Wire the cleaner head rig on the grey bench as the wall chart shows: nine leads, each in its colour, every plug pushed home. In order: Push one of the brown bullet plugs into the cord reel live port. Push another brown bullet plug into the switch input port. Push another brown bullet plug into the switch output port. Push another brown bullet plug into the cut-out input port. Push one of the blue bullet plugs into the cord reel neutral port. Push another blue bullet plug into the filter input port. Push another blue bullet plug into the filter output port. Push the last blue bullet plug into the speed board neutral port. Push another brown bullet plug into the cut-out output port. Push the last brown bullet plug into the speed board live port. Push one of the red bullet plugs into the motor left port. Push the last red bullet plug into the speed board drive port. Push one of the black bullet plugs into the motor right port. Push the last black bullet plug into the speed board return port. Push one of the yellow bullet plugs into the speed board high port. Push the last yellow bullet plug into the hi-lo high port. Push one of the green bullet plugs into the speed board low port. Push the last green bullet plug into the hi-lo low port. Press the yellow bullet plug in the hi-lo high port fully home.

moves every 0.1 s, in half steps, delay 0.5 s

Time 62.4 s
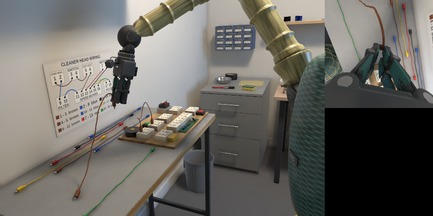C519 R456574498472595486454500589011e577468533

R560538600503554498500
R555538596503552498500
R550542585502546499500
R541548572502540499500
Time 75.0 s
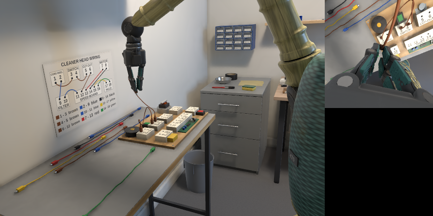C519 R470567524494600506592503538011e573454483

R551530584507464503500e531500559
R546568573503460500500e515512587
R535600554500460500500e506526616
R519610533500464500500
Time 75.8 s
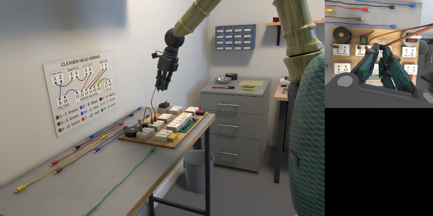C519 R494586562468593518555503583011e593452505

R500534497
R500514497
hold
hold
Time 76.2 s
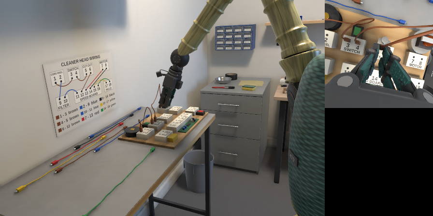C519 R495602563466593515546503589011e586458520

hold
hold
hold
hold
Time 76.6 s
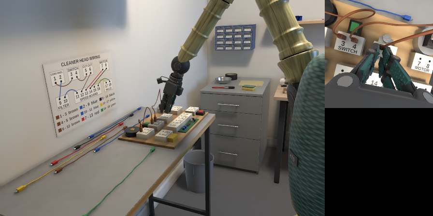C519 R495607563465593514545503589011e584460522

hold
R499510498503500498500
R497520500506500498500
R497520500
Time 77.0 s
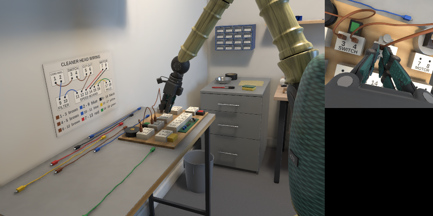C519 R495607563465593514545503589011e584460522

R500514500
R503512500
R500518500
R500522500
R500522500
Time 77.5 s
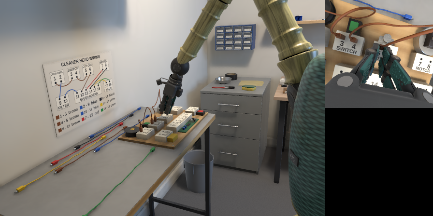C519 R495610563466593517545500589011e579461520

R500518500
hold
hold
hold
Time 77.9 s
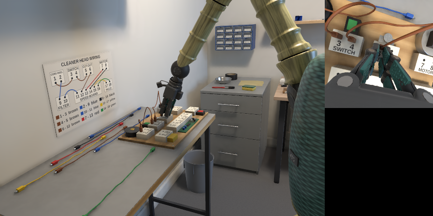C519 R495612563465592517545500589011e577462521

R500506500
R500496500
hold
hold
R500496497
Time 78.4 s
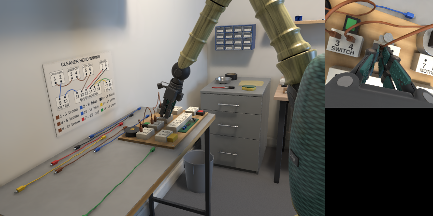C519 R495613563464592518545500589011e577462521

R502496499
R502496499500500500514
R499498498500500500510
hold
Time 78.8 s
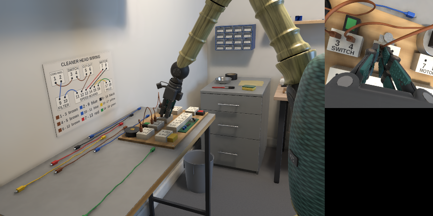C519 R495613563466593516545501589011e577462521

hold
hold
hold
hold
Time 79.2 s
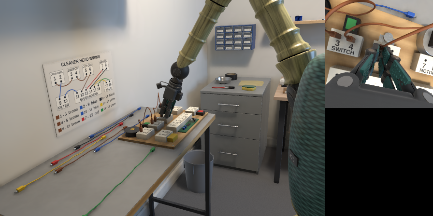C519 R495613563466593517545501589014e577462521

R508478494
R516450491500500500509
R520418491499496498500
R519400492498492494500
R513400501495482482500e557474470
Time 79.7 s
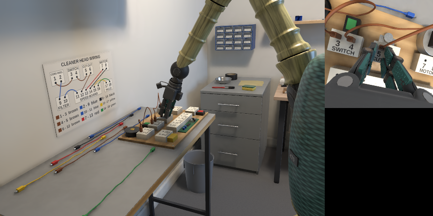C519 R495613563466593517545501589021e577462521

R505406507490468472500e516482464
R497412507489462466500e499494481
R497416510489460464500e492504506
R489430520492458461500
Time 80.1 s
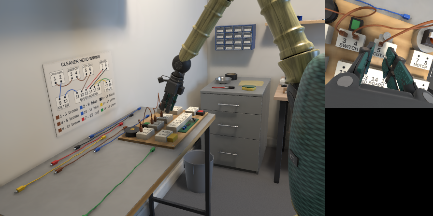C519 R498600561467593515544501590030e591456517

R475444527495458462500
R456466535500458461500
R446484548502458462500
R439494555507458461500
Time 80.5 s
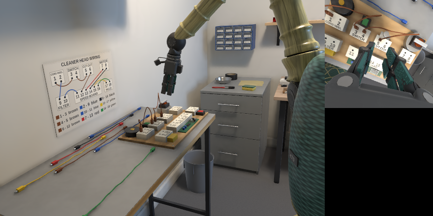C519 R499579562485599504521499598030e594453512

R435496558511458463500
R431498556511456468500
R433502557512452475500
R434522559508448484500
